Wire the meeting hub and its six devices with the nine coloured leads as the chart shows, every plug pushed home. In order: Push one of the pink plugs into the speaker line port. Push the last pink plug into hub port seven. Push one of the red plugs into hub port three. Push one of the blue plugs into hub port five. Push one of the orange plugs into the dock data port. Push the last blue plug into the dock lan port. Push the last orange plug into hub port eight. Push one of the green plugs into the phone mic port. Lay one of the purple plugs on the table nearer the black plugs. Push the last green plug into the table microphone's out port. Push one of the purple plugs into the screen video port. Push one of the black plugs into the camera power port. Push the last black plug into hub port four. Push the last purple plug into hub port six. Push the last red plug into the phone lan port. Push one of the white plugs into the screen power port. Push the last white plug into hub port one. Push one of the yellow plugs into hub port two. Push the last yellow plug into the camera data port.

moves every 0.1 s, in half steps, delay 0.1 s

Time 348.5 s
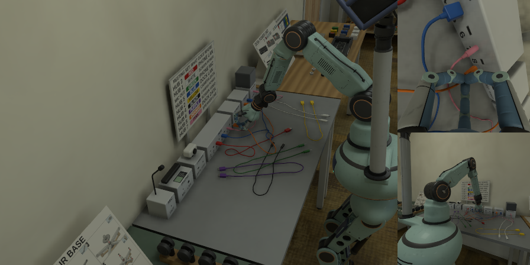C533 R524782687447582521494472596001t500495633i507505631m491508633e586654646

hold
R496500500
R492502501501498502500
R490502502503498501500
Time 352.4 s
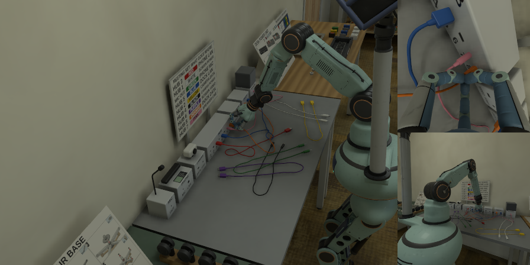C533 R519783689446581521493471595001t500494633i507505631m491508633e584656646

Rt500490500i507503502m495500499
Rt500490501m494501501
Rt500492501i505503503
Rt500494500i505503502
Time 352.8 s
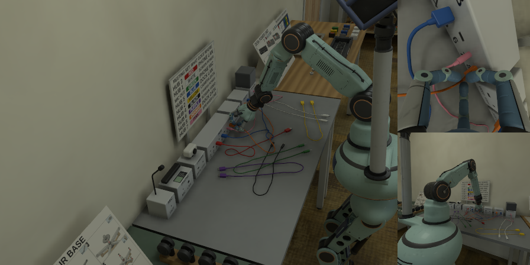C533 R519783689446581521493471595014t500484632i512507631m486508633e584657646

Rt500495500i505503502
R502496499t500492500i507504501m496502500
R509490495t500492501i503502500
R518482491
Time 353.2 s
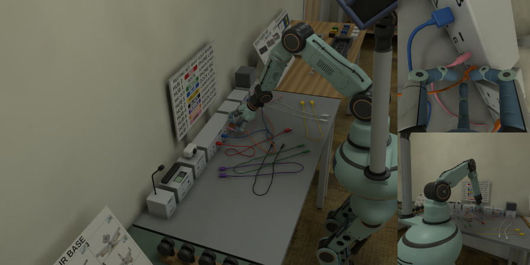C533 R520782689446581521493471595027t500477632i518510633m483509633e585655645

R527474486499502498500m499501500
R539472479496510500500t500503500
R548478469491520499500t500505500
R554484463485528501500
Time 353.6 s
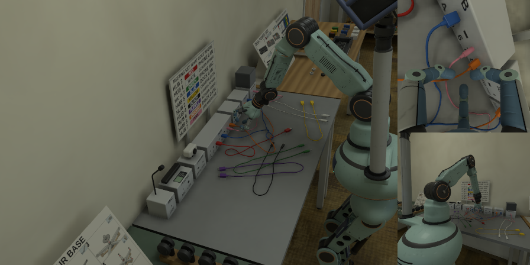C533 R528776684448582522500474597027t500477633i518511633m482510633e589648642

R557488457484538502500
R557492457484544502500t500501500
R556496456484546502500
R556496456485548501500
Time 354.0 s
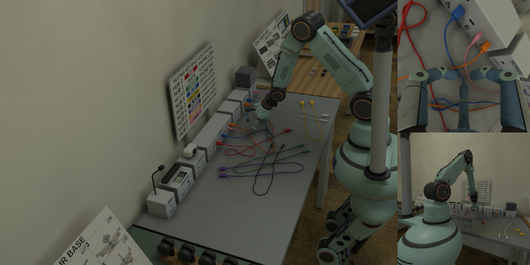C533 R540775675453584527531486594026t500479633i518511633m482510633e592641636

R556498456487548500500
R554500456489546500500
R554502456490548497500
R550502458492548496500
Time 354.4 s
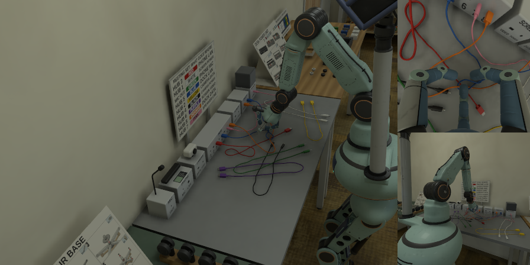C533 R553775666464587535562494578026t500479633i518511633m482510633e593637629

R550502458492546496500
R550504458493546494500
R548506458495546493500
R547506459495546493500
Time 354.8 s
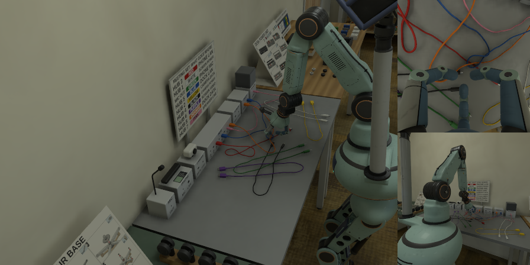C533 R564775657480589540585495553026t500479633i518511633m482510633e591634622

R547508461495546493500
R545508462497548493500
R542510465497548493500
R541510466497550493500
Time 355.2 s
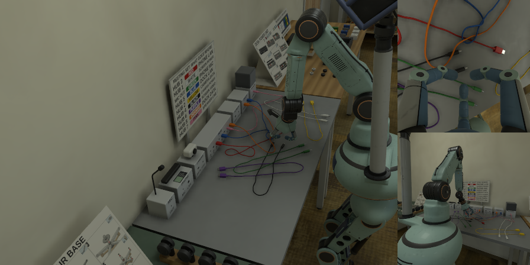C533 R574777648498591542598492521026t500479633i518511633m482510633e589634617

R539510468497550493500
R536512471495550493500
R534512472495552493500
R529514476496554495500
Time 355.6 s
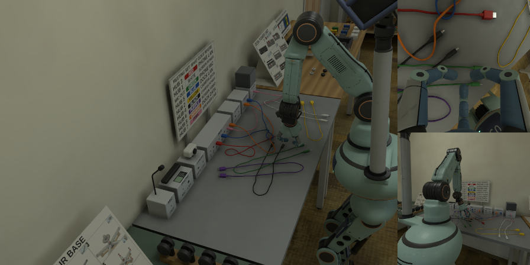C533 R582779641517592536598488484026t500479633i518511633m482510633e586636615

R526514479496554495500
R524514485494552496500
R521514488494548496500
R518516491495542498500
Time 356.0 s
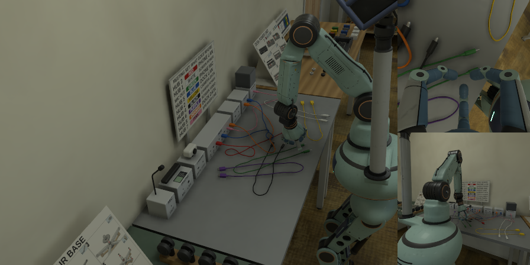C533 R588782637532592523584484448026t500479633i518511633m482510633e583639618

R512514493497534497500
R511516496497528497500
R508518499497520497500
R507514502499510496500
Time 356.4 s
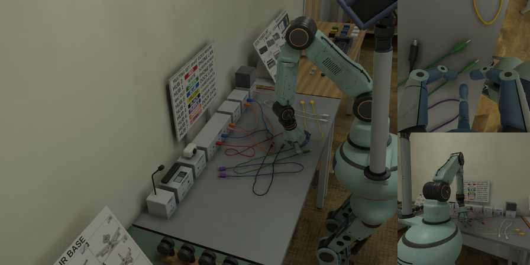C533 R591786636537592514571481432026t500479633i518511633m482510633e581643622

R504508500499504498500
R502504499
hold
hold
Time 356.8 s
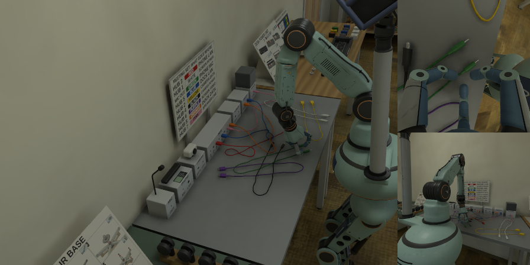C533 R591787636538592513570480431026t500479633i518511633m482510633e580644623

hold
R503504501499500498500
R508508504
R513514506
R515516505500498500500
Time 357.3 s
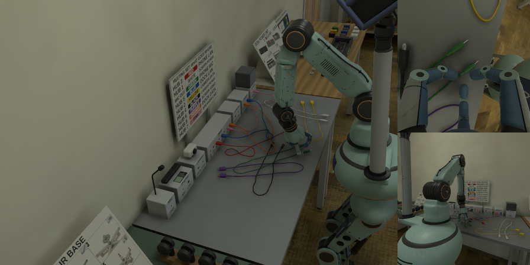C533 R593789637539591512570480431026t500479633i518511633m482510633e579646624

R512518504
R510518503
R505516502
R501512502t500505500i496497500m505497500
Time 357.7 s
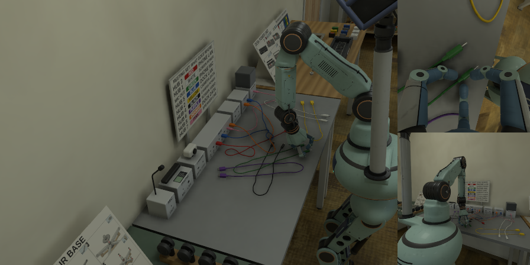C533 R595793638539591513570479432026t500479633i518511633m482510633e577649626

R500508500
R500508500i495497500
Rt500504500m504497500
R498508501m504497500
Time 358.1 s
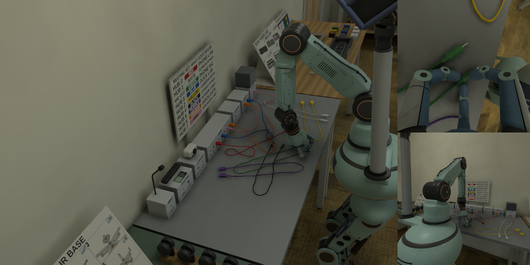C533 R595793638539591513570479432017t500485632i517509632m488507633e577650627

Rt500504500m504497500
Rt500504500m500500499
R498510501t500504500m499500499
Rt500500499i497500499m503498498
R498508501t500502498i495498498m506496497
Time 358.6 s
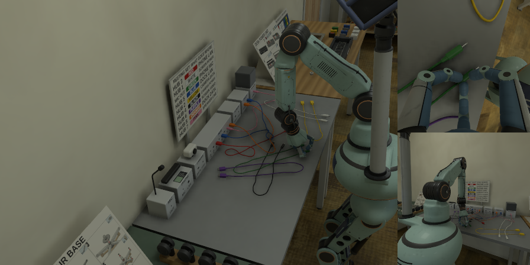C533 R595793638540591513570479432013t500489633i517509632m488507632e577650627

R498506501
R498498501
R498492501t500503498i495497499m506496497
R499484503t500504497m506496495
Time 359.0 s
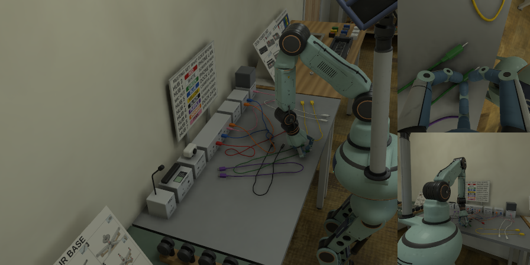C533 R595793638539591513570479432009t500489632i514508630m491506632e577649626

R500480500t500505497i497498500m507495495
R500478500t500506496m507494494
R500478500i495498498m508494495
R500480500t500506496i495497496m509494493
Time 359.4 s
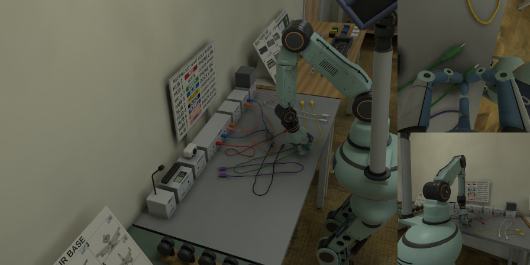C533 R595789638539591513570480432006t500490632i511506630m492506632e581645625

R500484500t500507496i495497497
R500490500m509493493
hold
R500498500
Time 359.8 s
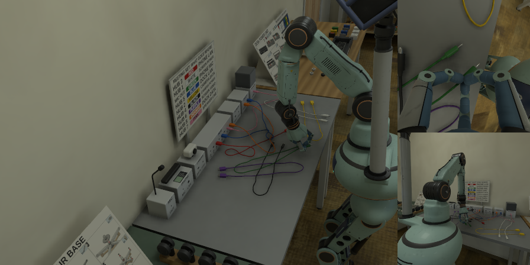C533 R595786638539591513570480432002t500491632i508504627m493507632e582643624

hold
hold
hold
R502496493497498499500
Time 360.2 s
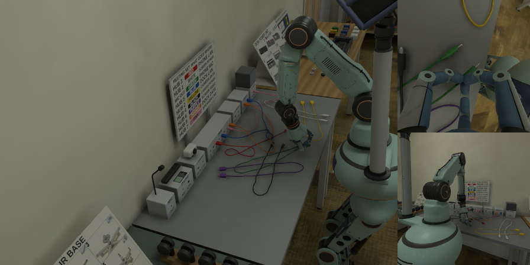C533 R595785638539591513570480432002t500491632i508504628m493507633e582643624

R503490484497494499500
R503488473497488499500
R502488461497480497500
R502490448494472496500
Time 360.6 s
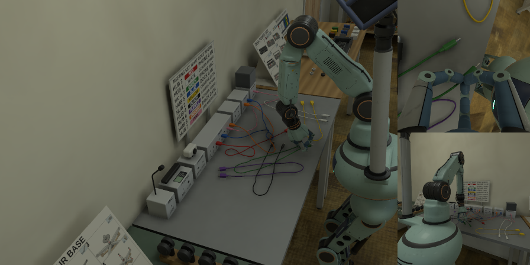C533 R595783632539591514576477439002t500491632i508504628m493507633e583640619

R500490438493466494500
R497490430492460495500
R497490424492454495500t500507496i497499499m510492492
R494492421490448495500t500508495i496498498m511491491
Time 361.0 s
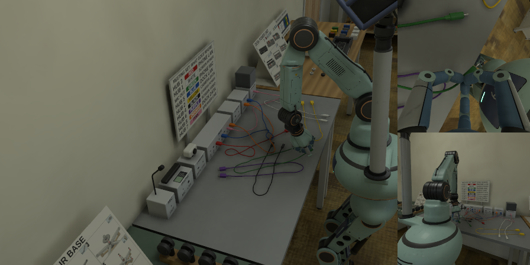C533 R595781617537590521589472465002t500491632i508504628m493507633e581638605

R491492418490446495500t500510494i494497497m512490489
R487492419490448495500t500510493i493497496m513489488
R485494420490446497500
R482494417491446499500t500510493i493497496m514489488
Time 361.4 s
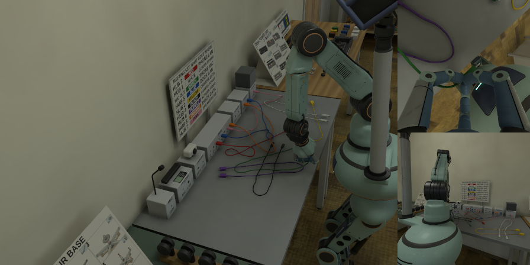C533 R592779600529591530595468505001t500492632i507504628m493507633e582636588

R478494414490446502500
R473494412488446502500
R465494406488446502500
R459494402489448504500
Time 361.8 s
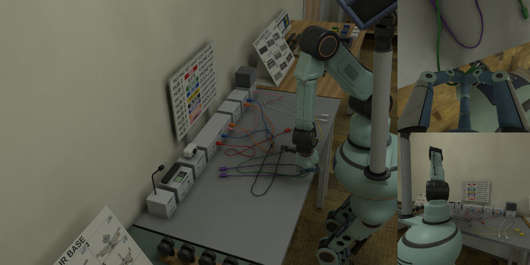C533 R586778581515593533584471545001t500492633i507504629m494507634e588634573

R454496400488448507500
R446496401488452507500
R438496402488456507500
R429496403488458509500
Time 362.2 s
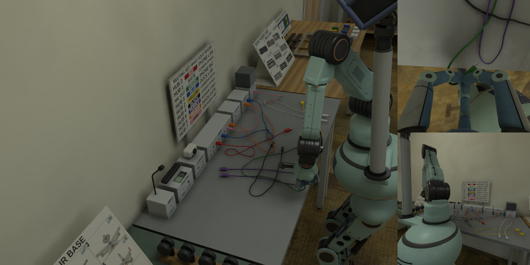C533 R574777559499596528563479575001t500492633i507504629m494507634e592635563

R424498405488460509500
R415500410491462510500
R408500419493464509500
R401500430493468511500
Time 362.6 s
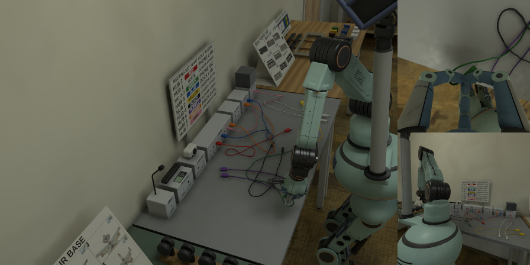C533 R558776541488597521543486589001t500492633i507504629m494507634e591638559

R396500439493470511500
R388502452498470511500
R383504467500472511500
R381506485500476513500
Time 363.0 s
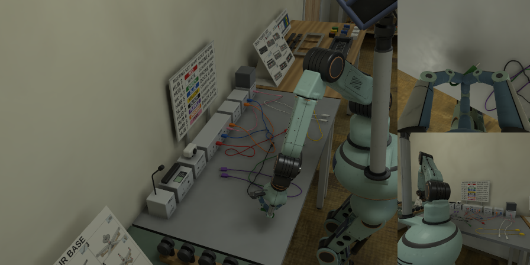C533 R531777528476596514520490598001t500492633i507503629m494507634e583647555

R379506501502478512500
R379506520504482511500
R380508539506484511500
R385508558508486510500
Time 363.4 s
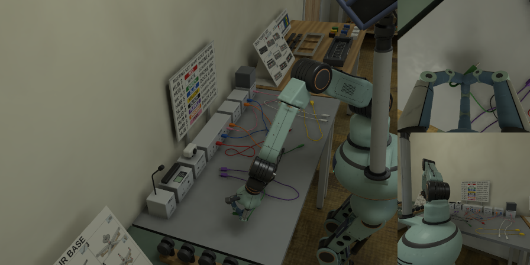C533 R505778531467593514506488599001t500492633i507503629m494507633e574656557

R393510572510490509500
R401510584509494507500
R409510594509498507500
R424510595509502507500
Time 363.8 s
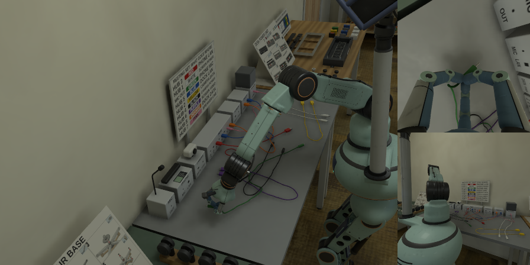C533 R484780547462591518501481598001t500492633i507503629m494507633e565665565

R440510591
R453508580506504504500
R461508568t500510493i494497496m512489489
R470506552503506503500t500509494i496498497m511490490
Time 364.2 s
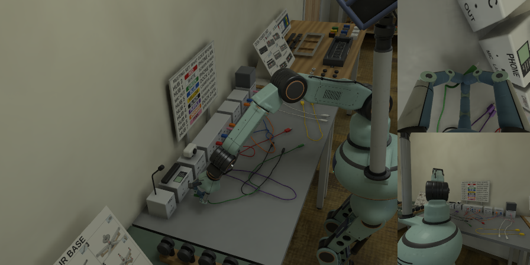C533 R473781564460589522504477597001t500492633i507503629m494507634e560670572

R478506538501506504500t500508495i496498498m510490491
R486502520
R493502509501502502500
hold
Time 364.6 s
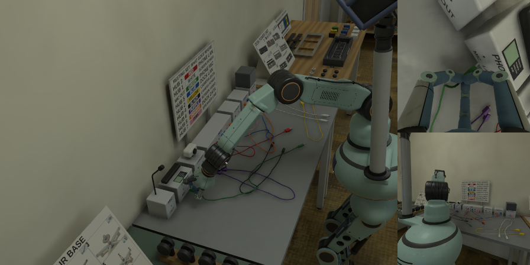C533 R469782570460588524507477597001t500492633i507504629m494507634e559672575

hold
R500500500
hold
hold
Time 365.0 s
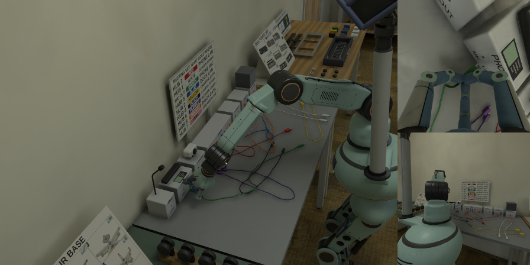C533 R469782570459588524507476597001t500492633i507504629m494507634e559672575

hold
hold
hold
hold
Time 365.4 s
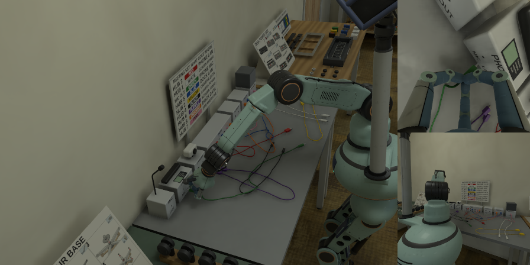C533 R469782570459588524507476597001t500492633i507504629m494507634e559672575

R496500501501498502500
R492502501501498504500
R490502502502498506500
R490502502502498506500
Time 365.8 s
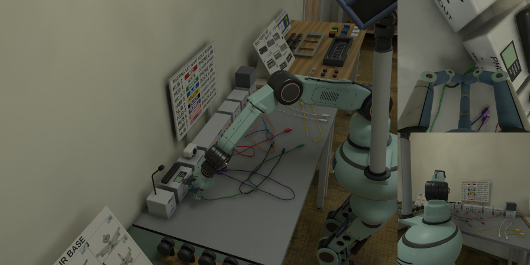C533 R468783570457587525507476597001t500492633i507504629m494507634e559673575

R493500503501498504500
R493500503
R491500504
R489500504
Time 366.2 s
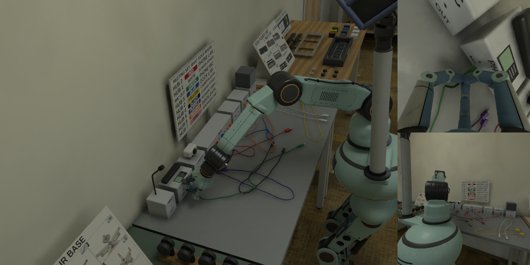C533 R466783571456586525506475597001t500492633i507504629m494507634e558674575

hold
hold
R499500503
hold
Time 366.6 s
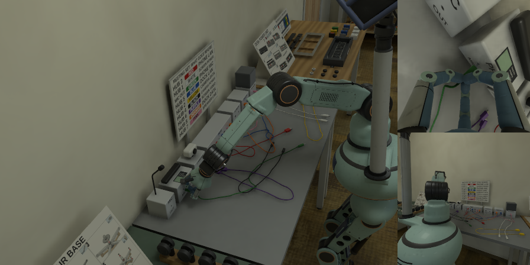C533 R465783571455586525506475597001t500492633i507503629m494507634e558675575

Rt500509494i495498497m511490490
R498500501t500511493i493497495m513489488
R494500502t500511492i492496494m514488487
R491500504
R489500506t500511492
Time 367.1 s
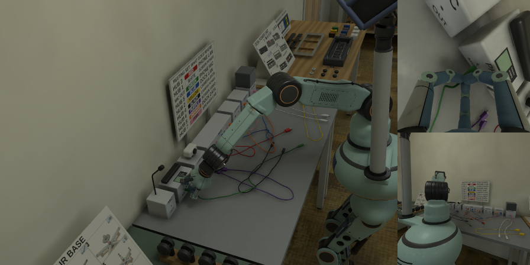C533 R464782571455586525506475597000t500492633i507504629m494507634e558675575

R491502505
R489500506
R488500507
R486500507
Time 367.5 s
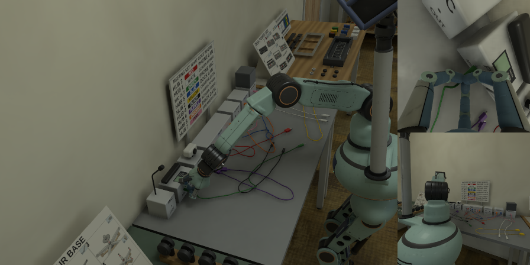C533 R463782572455586525506475597000t500492633i507503629m494507634e557676576

R486502507
R486502509
R483500511
R498502501500500500500
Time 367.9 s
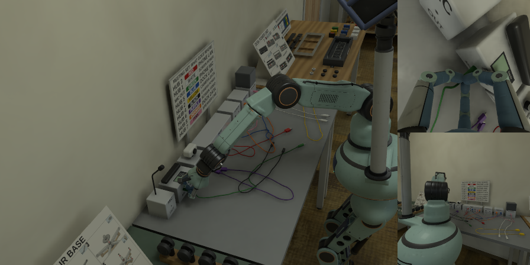C533 R463783572456586525506475597001t500492633i506503629m494507634e557677576

R498502501
hold
hold
hold
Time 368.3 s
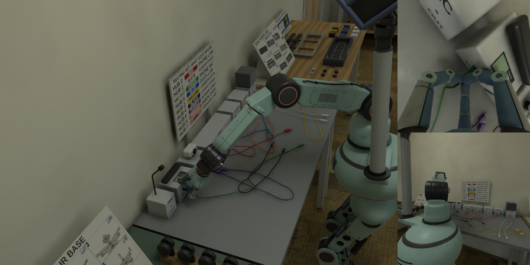C533 R463783572456586525506475597000t500492633i507503629m494507634e557677576

hold
R497500503
R499500503
R503500501
hold
Rt500510493i494497496m513489489
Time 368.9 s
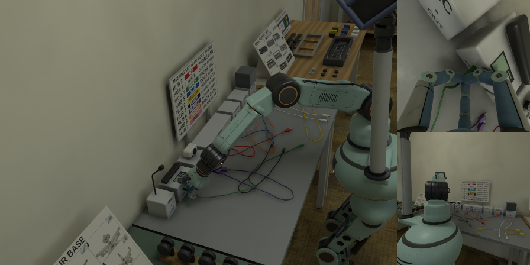C533 R463782572456586525506475597000t500492633i507503629m494507634e557676576

Rt500509494i496498497m511490490
hold
Ri495498497
hold
Rt500507494i496498497m510491491
Rt500501497i500501500m503495495
Rt500494499i505504503m495500498
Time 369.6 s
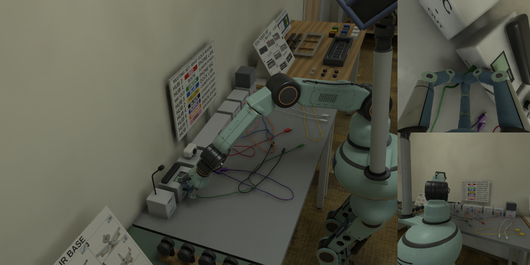C533 R463782572456586525506475597001t500492633i507503629m494507634e557676576

Rt500492499i507505503m492501498
Rt500492500m491501499
Rt500496500i506504503m495501500
Rt500499500i505503503
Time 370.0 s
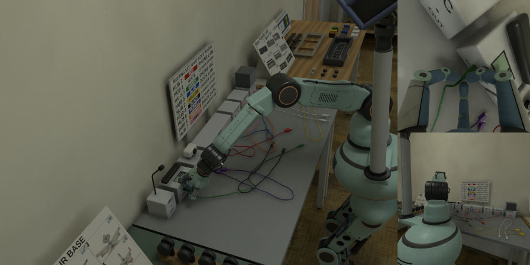C533 R463782572456586525506475597015t500483632i512507631m486508632e557676576

Ri505503503
R500498500t500496500i510506503m496503500
R504490499i511506503
R510480498502498499500i510506502
R520472497501498497500i508504502
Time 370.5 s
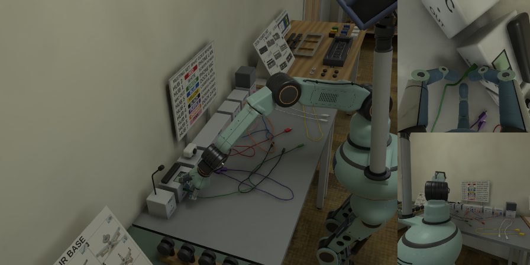C533 R464781572456586525506475597024t500480632i518510633m483510632e558673575

R532470501503496497500
R545474511506494498500i498498499
R555478526511490500500i495497498
R560486541513488501500
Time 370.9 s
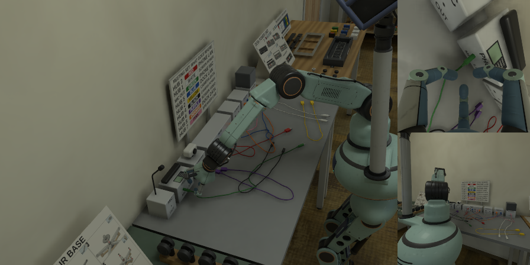C533 R472775573455585526502472596029t500479632i522512634m482511632e563663577

R563492553511486502500
R565498559510486503500i498499500
R564502562505486502500
R558506564502486499500
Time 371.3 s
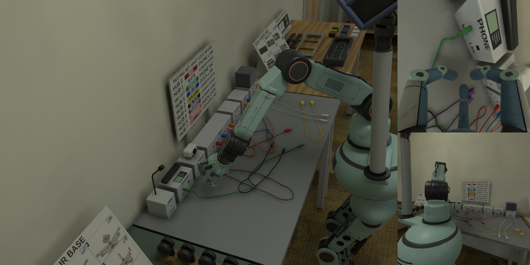C533 R486774585450582528493464593026t500479632i518510632m482511632e568653583

R555508567499488498500
R553510568495490498500
R550514565492490496500
R545516562492490495500
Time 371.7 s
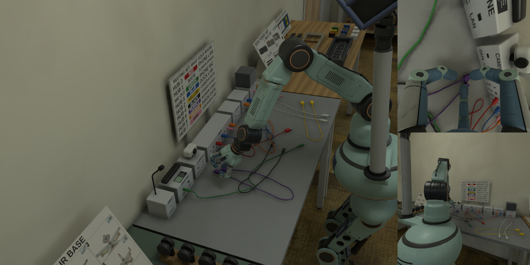C533 R497776599449583522484466593025t500479632i518510633m482511632e571647593

R541520557491492493500
R531520548491494493500
R524522540493494492500
R516522530495494491500
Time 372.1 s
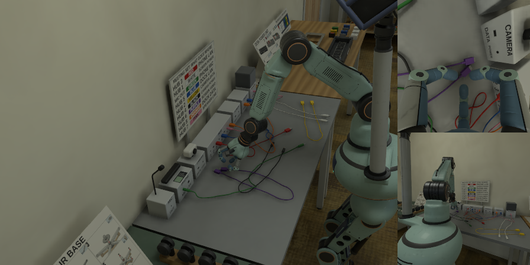C533 R505780610452586513477473594025t500479632i518510633m482511632e572647603

R508524522495496493500
R499526515
R496522508499498498500
R496512501
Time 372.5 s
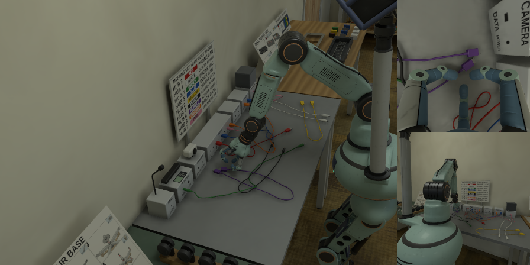C533 R507785615455589510474476594025t500479632i518510633m482511632e570651606

R498506501
hold
hold
hold
